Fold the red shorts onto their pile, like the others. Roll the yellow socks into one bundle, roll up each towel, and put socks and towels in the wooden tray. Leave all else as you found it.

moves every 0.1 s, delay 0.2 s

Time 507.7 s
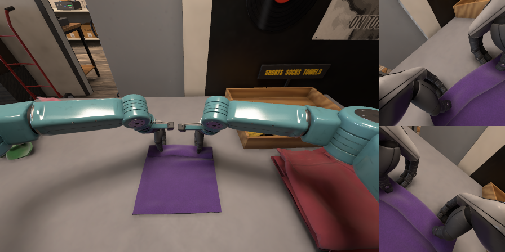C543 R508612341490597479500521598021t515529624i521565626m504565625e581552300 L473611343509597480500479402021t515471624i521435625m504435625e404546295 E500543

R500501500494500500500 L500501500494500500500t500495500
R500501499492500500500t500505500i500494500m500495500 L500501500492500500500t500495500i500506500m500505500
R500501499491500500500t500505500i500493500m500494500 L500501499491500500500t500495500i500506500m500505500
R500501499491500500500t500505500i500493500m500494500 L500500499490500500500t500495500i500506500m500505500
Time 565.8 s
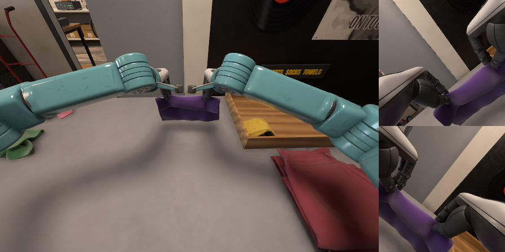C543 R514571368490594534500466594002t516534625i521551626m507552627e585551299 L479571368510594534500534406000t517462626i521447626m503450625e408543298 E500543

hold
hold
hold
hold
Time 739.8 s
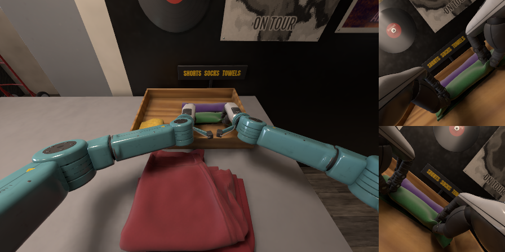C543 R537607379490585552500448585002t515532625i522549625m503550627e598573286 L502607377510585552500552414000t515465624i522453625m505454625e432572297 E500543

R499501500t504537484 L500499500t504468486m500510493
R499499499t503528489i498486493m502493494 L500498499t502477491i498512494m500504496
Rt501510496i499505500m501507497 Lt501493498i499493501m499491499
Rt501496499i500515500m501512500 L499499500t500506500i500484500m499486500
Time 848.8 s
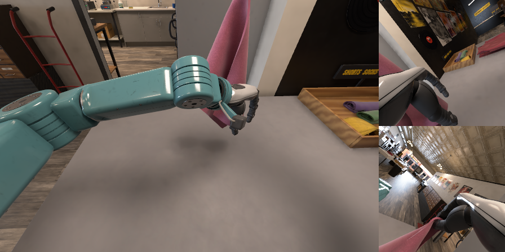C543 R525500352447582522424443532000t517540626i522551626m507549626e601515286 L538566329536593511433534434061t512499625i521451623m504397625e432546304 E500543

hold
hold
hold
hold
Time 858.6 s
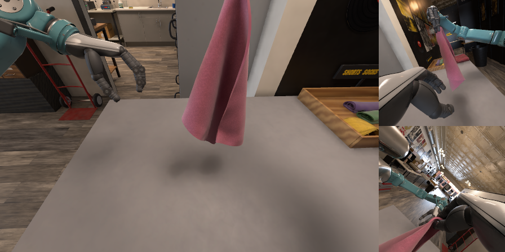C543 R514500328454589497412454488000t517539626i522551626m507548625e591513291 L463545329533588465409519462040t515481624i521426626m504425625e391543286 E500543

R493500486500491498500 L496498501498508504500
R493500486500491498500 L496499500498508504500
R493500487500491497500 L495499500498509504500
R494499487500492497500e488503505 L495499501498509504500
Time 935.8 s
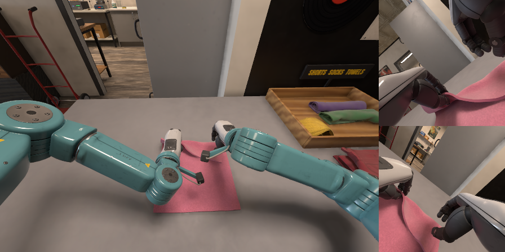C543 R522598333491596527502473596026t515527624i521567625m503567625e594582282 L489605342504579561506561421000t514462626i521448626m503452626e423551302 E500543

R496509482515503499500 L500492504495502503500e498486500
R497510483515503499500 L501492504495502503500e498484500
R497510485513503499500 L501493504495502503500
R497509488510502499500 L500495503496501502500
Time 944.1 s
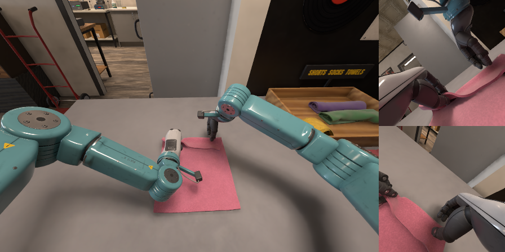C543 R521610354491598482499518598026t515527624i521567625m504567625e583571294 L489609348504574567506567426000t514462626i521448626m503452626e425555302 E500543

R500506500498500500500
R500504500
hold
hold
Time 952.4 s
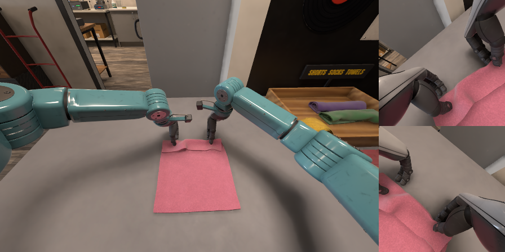C543 R521612352491588453499547588000t515535625i521550626m505550626e573567298 L485612352510597479501479402027t515474624i522432625m504433625e419541301 E500543

L500501500492500500500t501495500i500505500m500505500
L500501499491500500500
L500500499491500500500t500496500i500505500m500505500
L500500499491500500500t500496500i500505500m500505500
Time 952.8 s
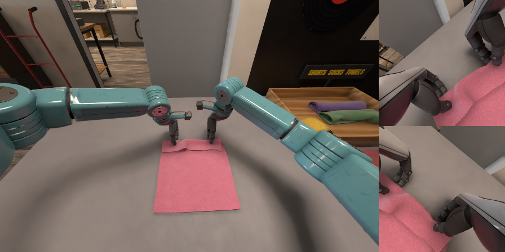C543 R521612352491588453499547588000t515535625i521550626m505550626e573567298 L484613351510596472501472404020t515471624i522436625m504436625e420542302 E500543

L500500499491500500500i500505500m500505500
L500500499491500500500t500496500i500506500m500505500
L500501499491500500500t500496500i500506500m500505500
L500501500494500500500t500496500i500506500m500505500
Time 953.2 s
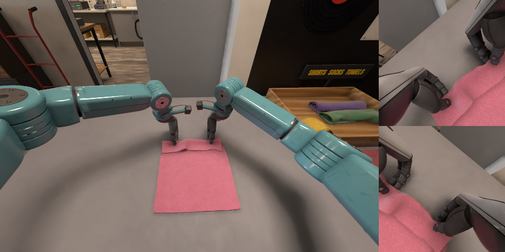C543 R521612352491588453499547588000t515535625i521550626m505550626e573567298 L484612350510590458501458409009t515466624i522442626m504442625e424544303 E500543

Lt500496500i499506500m500505500
Lt500495500i499507499m500505500
Lt500494500i500507498m500506500
L500500500t500492499m500506499
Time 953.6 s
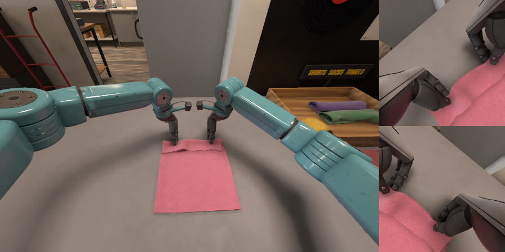C543 R521612352491588453499547588000t515535625i521550626m505550626e573567298 L484613350510588453501453412002t515464625i521447626m504447626e426545303 E500543

Lt501484495i499511496m500506497
Lt502471488i497518491m501510494
Lt504461481i496524487m501513492
L500500500t504463482m501512493
hold
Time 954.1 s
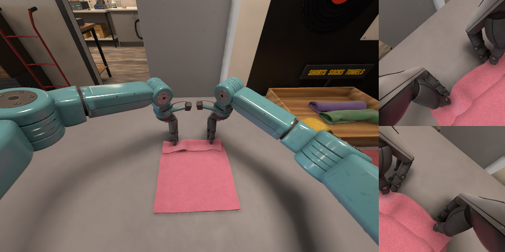C543 R521612352491588453499547588000t515535625i521550626m505550626e573567298 L484612350510588453501453412000t516463625i522450626m504451626e426545303 E500543

hold
R500498500503500500500e507498499 L500498500503500500500
R500495499507500500500 L500495499507500500500
R500492499511500500500 L500492499511499500500e487488497
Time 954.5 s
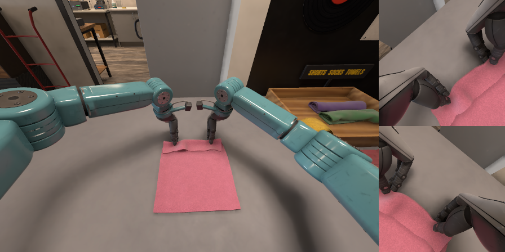C543 R521612352491588453499547588000t515535625i521550626m505550626e573567298 L485612350510588453501453412000t516462625i522450626m506450626e426545303 E500543

R500491498513500501500 L500491498513499500500e487486497
R500490498514500501500 L499490498514500500500
R500491498514500500500 L499491498514500500500
R500491498514500500500m500486492 L500490499514500500500
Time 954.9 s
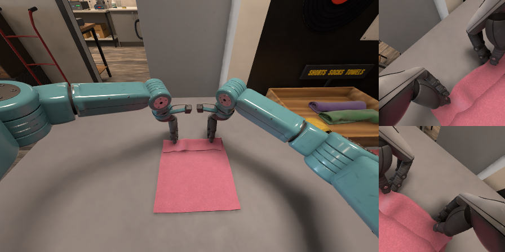C543 R521609352491595469499531595000t515535625i521551626m505550626e582568296 L484609350510595469502469405000t516462625i522450626m506450626e419539302 E500543

R500490499514500500500 L500490499514500500500
R500490499514500500500 L500491499514500500500
R500491499514500501500 L500491499515500500500
R500493498514500501500 L500492498515500501500
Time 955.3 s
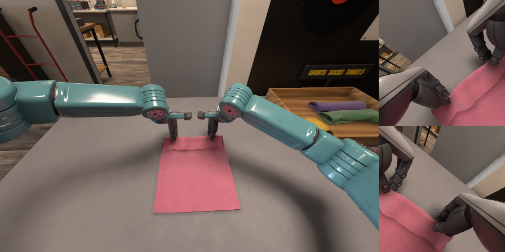C543 R521606352491599487499512599000t515536625i521551626m504550627e586569294 L484606350510599487502487401000t516462625i522450626m506450626e415537300 E500543

R500494498514500500500 L500494498514500501500e495497498
R500496498515500500500 L500496498514500500500e497500499
R500496497515500500500 L500496498514500500500e497503499
R500497496514500500500 L500498496514500501500
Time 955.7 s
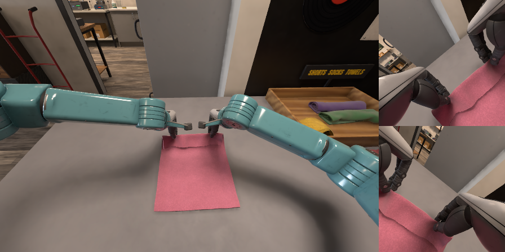C543 R521602352490599512499488599000t515536625i522551626m504550627e591572290 L484602350510599512502512401000t516462625i522450626m506450626e412536299 E500543

R499498497514500500500 L500498496514500500500
R500500497511500500500 L500500497512500500500
R500500498508500500500 L500500498508500500500
R500500499 L501500499504500500500
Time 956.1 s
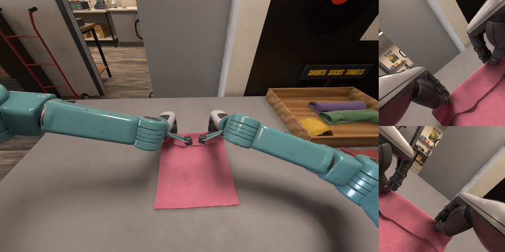C543 R521601352490595530499469595000t515536625i522551626m504550627e594575287 L484601350510595530502530405000t516462625i522450625m506450626e412538299 E500543

hold
hold
hold
R500500498504500500500 L500500497503500501500
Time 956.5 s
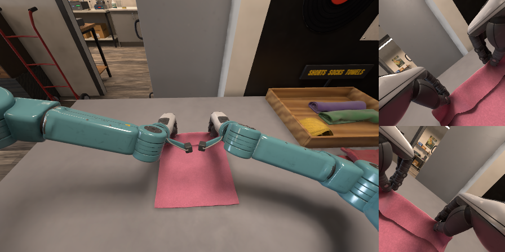C543 R521601351490592537499463593000t515536625i522551626m504550627e594577286 L485601350510592537502537407000t516462625i522450625m506450626e412540299 E500543

R500500495507499500500 L500500495507500501500
R501501491510499500500 L500501491510500500500e503506501
R501502488512500500500t504536483 L500501488512500500500
R500502486513500500500e506510489 L500502486513500501500
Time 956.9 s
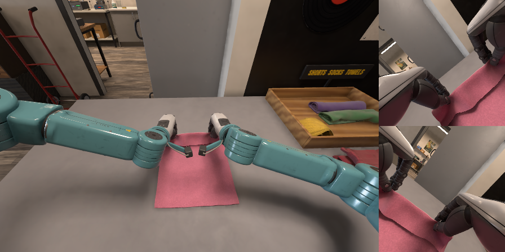C543 R521601350490590543498456590000t515536625i522551626m504551627e595578285 L484601348509590543501543410000t516462625i522450625m506450626e412541299 E500543

R500503485513500500500e505510490 L500503485513500501500
R500505486511500500500 L501505486511500500500
R500506486509500500500 L501506486509500500500
R500507487506500500500 L500507487506500500500i496524488
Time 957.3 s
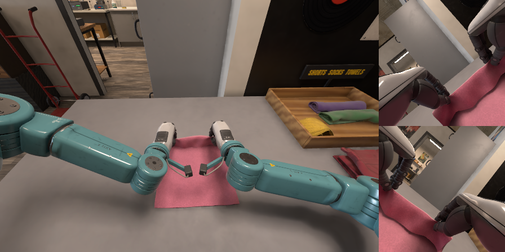C543 R521601345489580559498440580000t515536625i522551626m504551627e598582280 L484601343508580559501560420000t516462625i522450625m506450626e414546300 E500543

R500509488504500500500 L500509488504500500500
R500510489503500500500 L500510489503500500500
R500510490502500500500 L500510490502500500500
R500511491 L501511491e501515497
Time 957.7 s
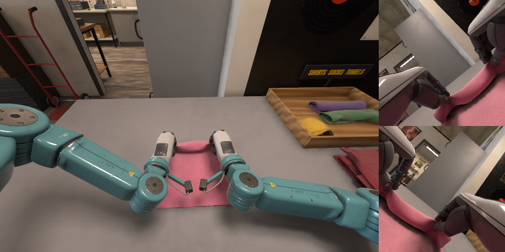C543 R521605339489574566498433574000t515536625i522551626m504551627e599587274 L485605337509574566501567425000t516462625i522451625m506450626e417553300 E500543

R500511492 L500511492e499517496
R500509493 L499509493e498515496
R501507496 L500507495e498512496
R501504498
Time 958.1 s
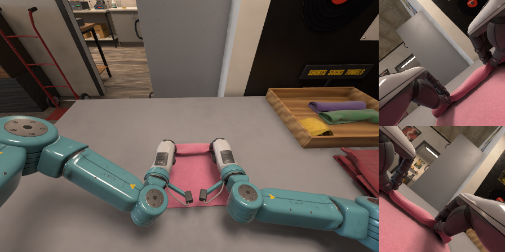C543 R521609336489574567498433574000t515536625i522551626m504551627e599589272 L485609334509574567501567426000t516462625i522451625m506450626e417558299 E500543

R500501499
hold
hold
hold
R500498500i497478489
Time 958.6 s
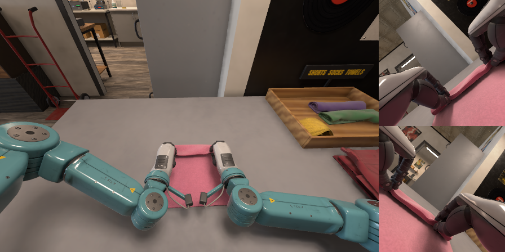C543 R521610335489574567498433574000t515536625i522551626m504551627e599590271 L485610333509574567501567426000t516462625i522452625m506450626e416561298 E500543

R500497499t503526489i498486493m501492494
Rt501508496i499502499m500504497
R500499500t500494499i500512500m500510498
Rt500491500i501514500m500512499
Rt500490501i500510499m500510500
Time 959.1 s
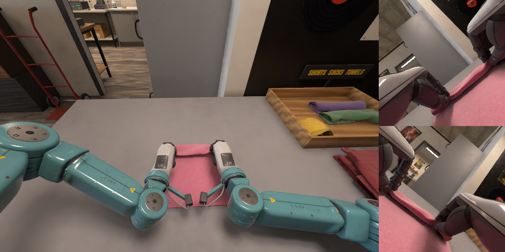C543 R521609334489574567498433574003t515538624i521555626m504555626e599590271 L485610333509574567501567426000t516462625i522451625m506450626e416561298 E500543

Rt500495500i500503499m500505500
Rt500499500m500501500
Rm500499500
R500500499
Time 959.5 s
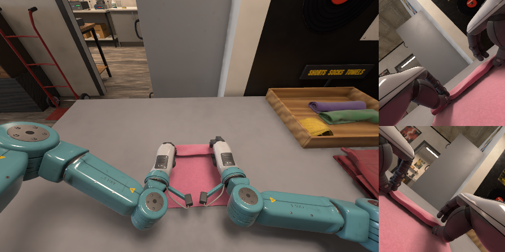C543 R521609335489574567498433574022t515529624i521565625m504566625e599590271 L485610333509574567501567426000t516462625i522451625m506450626e416561298 E500543

R500499494
R500497490
R500495489499500500500
R500494489497500500500e501498502
R500492491495500500500e501496505
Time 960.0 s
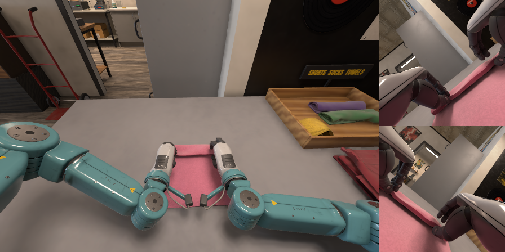C543 R521608332489574567498433574021t515529624i521565625m504565625e600590270 L485610333509574567501567426000t516462625i522451625m506450626e416561298 E500543

R499491493493500500500e500495506
hold
R500498499498500500500
R500500500
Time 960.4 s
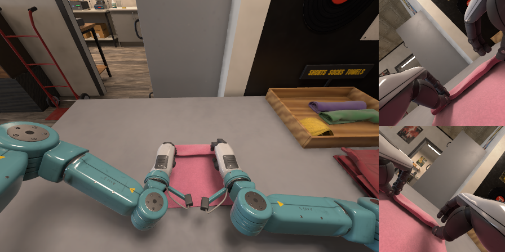C543 R521605328489579561498439579021t515529624i521565625m504565625e600589272 L485610333509574567501567426000t516462625i522451625m506450626e416561298 E500543

hold
R500499500t500497500i500502500m500503500
R500496501497500500500
R500493503493501500500
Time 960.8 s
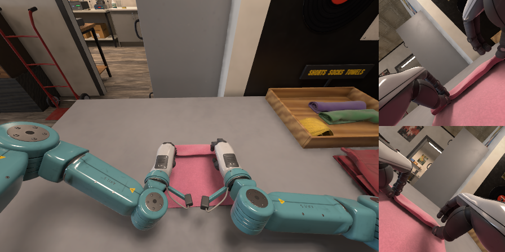C543 R521605328489579560498440580021t515529624i521565625m504565625e600589272 L485610333509574567501567426000t516462625i522451625m506450626e416561298 E500543

R499490505489501500500
R499488506486500500500
R500489507485500500500
R500491509485500500500
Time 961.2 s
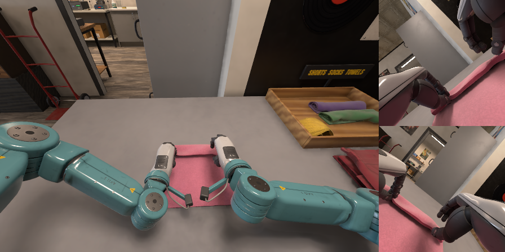C543 R521602329490586550499450586026t515526624i521567625m504568625e599587275 L485610333509574567501567426000t516462625i522451625m506450626e417561298 E500543

R500494510485500500500
R500497510485500500500e494487514
R500499512485500499500
R500500514485500499500
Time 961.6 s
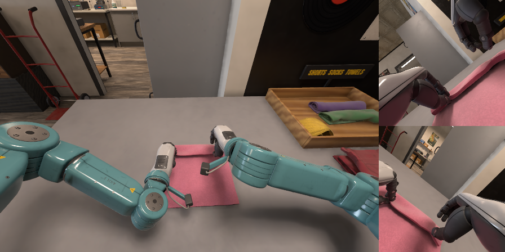C543 R521599332490596526499473596026t515526624i521567625m504568625e595580283 L485610333509574567501567426000t516462625i522451625m506450626e417561298 E500543

R500501516485500500500
R500502517486500500500
R500504519486500500500
R501505519486500500500
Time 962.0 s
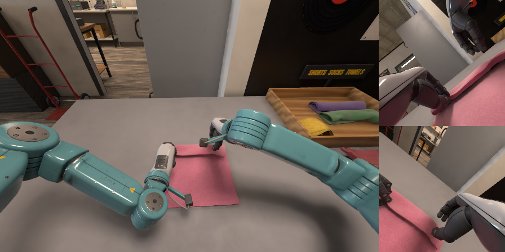C543 R521600338491599504499496600026t515526624i521567625m504568625e591576288 L485610333509574567501567426000t516462625i522451625m506450626e416561298 E500543

R501505516489500500500
R500504512493500500500
R500502506496500500500
hold
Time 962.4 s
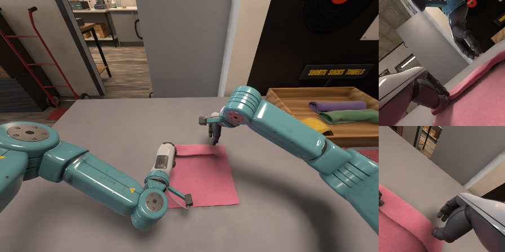C543 R521601344491599488499512599026t515526624i521567625m504568625e587574291 L485610333509574567501567426000t516462625i522451625m506450626e416561298 E500543

hold
Ri500501500
R500503500
R500505500
R500507500
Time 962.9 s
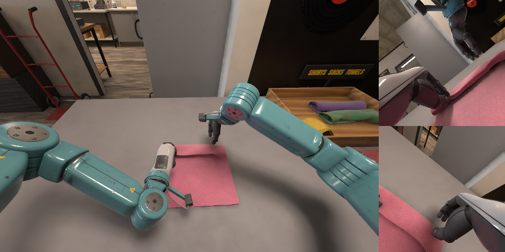C543 R521602345491599486499514599026t515526624i521567625m504568625e586574292 L485610333509574567501567426000t516462625i522451625m506450626e416561298 E500543

R500509499
R500511499
R500511500
R500510500501500500500
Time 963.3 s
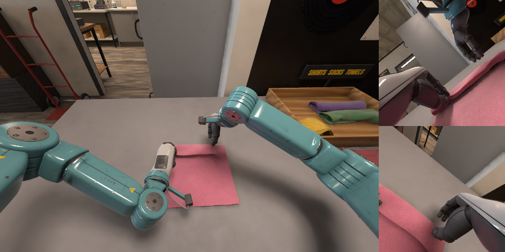C543 R521604345491599486499514599027t515526624i521568625m504568625e586575291 L485610333509574567501567426000t516462625i522451625m506450626e416561298 E500543

R500510500
R500510499501500500500
R500510499502500500500
R500508499503500500500
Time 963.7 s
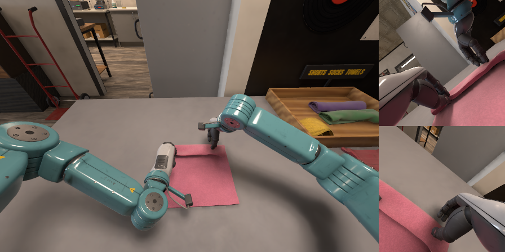C543 R521610345491599487499513599027t515526624i521568625m504568625e587578289 L485610333509574567501567426000t516462625i522451625m506450626e416561298 E500543

R500505499
R500503499
hold
hold
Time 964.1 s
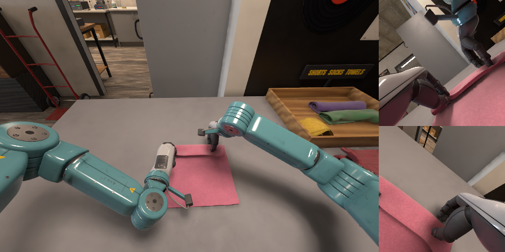C543 R521612344491599490499510599027t515526624i521568625m504568625e587579288 L485610333509574567501567426000t516462625i522451625m506450626e416561298 E500543

R500501500498500500500t500502500i500499500m500497500e500496502
R500501499495500500500t500504500i500496500m500495500
R500502499493500500500m500495500
R499501500493500500500t500504500i500496500m500495500
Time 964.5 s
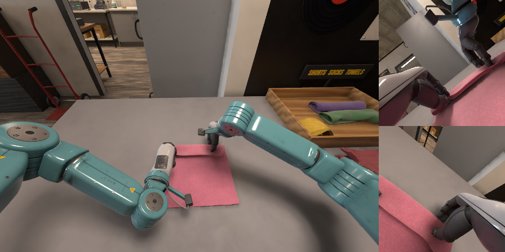C543 R521613344491599486499514599023t515528624i521566625m504565625e587578289 L485610333509574567501567426000t516462625i522451625m506450626e416561298 E500543

R500501500494500500500i500496500m500495500
R500501499494500500500t500503500i500496500m500495500
R500501499494500500500t500504500i500496500m500495500
R500501499494500500500t500504500i500496500m500494500
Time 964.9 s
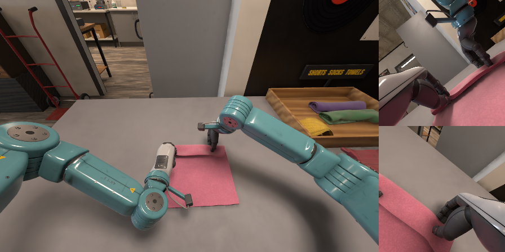C543 R521613344491597478499522598016t515530624i521562625m504560626e586577290 L485610333509574567501567426000t516462625i522451625m506450626e417561298 E500543

R500501500t500505500i500495500m500494499
Rt500506500i500495500m500493499
Rt500507499i500494500m500493499
Rt500503499i500494500
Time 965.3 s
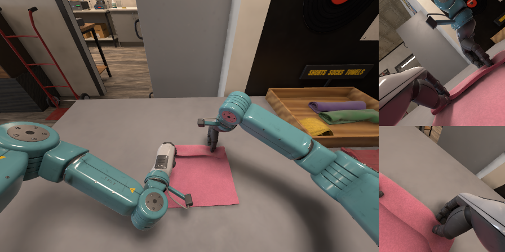C543 R521613343491595471499529596010t515531625i521558626m504555626e584576291 L485610333509574567501567426000t516462625i522451625m506450626e417561298 E500543

Ri500493499m500493499
Ri500492499m500498499
Rt501506499i499495499m500497499
Rt502519494i498491496m501494496
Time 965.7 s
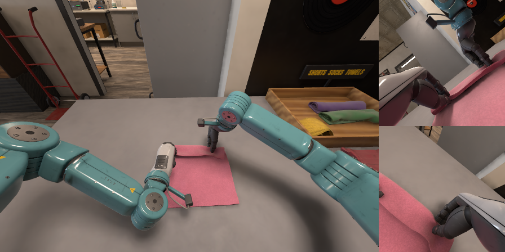C543 R521613343491595471499529596007t514530625i522553626m504551627e584576291 L485610333509574567501567426000t516462625i522451625m506450626e416561298 E500543

Rt504531489i498484492m501489494 Li496522488
Rt505537483i498480489m501486492 L500498500t502474488i497514493m499506495
L500497499t500493496i499498498m498494498
Rt505534485m501487493 Lt499507499i498487500m499488500
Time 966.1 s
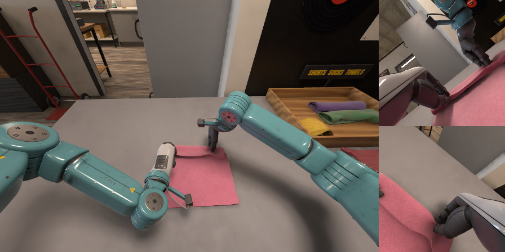C543 R521613343491595471499529596002t514534625i519550625m503551626e584576291 L485610333509574567501567426000t516462625i522451625m506450626e417561298 E500543

L500499500t498509499i498485500m499486500
Lt499511501i498487500m500489501
Lt500505500i499494500m500495500
Ri498479490m502486493 Lt500501500i499500500m500499500
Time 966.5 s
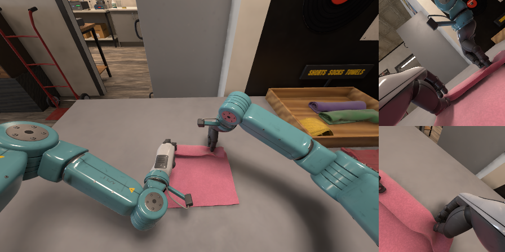C543 R521613343491595471499529596000t515535624i521550625m504551626e584576291 L485609332509574567501567426015t515468624i522438625m504438625e416561298 E500543

Li500502500
Rt504534484 Lm500501500
Ri498479489m503487493 L500500499
Rt505535484i498479489 L500499495
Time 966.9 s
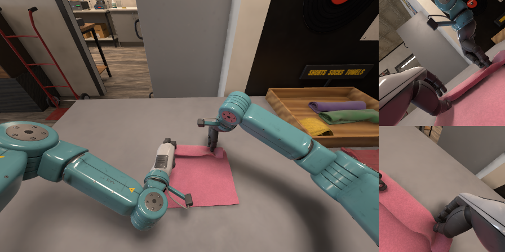C543 R521613343491595472499528596000t515535625i520549625m502549626e584576291 L485609333509574567501567426021t515471624i521436625m504435625e416561298 E500543

L500498491e498507497
L500496489499500500500e496509496
L499495489498500501500e495506497
L499492491495500501500
